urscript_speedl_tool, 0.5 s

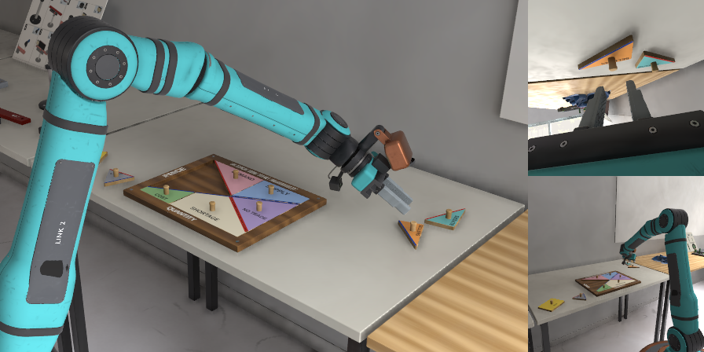R 307 706 1363, 76 60 -24, 30 0 95, 30. Base. Camera 776, 1 43 90, 100 -1 0

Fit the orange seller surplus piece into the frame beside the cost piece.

speedl(in_tool([0.008, -0.001, 0.029, 0.00, 0.00, 0.00]), a=5)
rq_move(184)
set_base([0.000, 0.000, 0.000])
